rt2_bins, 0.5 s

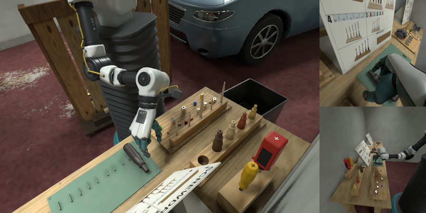R 435 -468 80, 20 -1 -98, -4 -100 0, 35, tips 15 13 124, 15 81 126, 7 44 74, -10 40 66, -22 39 59. Base. Camera 669 -753 598, -41 61 -68, 87 48 -9

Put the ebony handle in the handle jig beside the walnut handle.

0 90 107 116 131 170 74 163 128 128 128 128 128 128 128 128 128 128 128 128 128 128 128 128 128 128
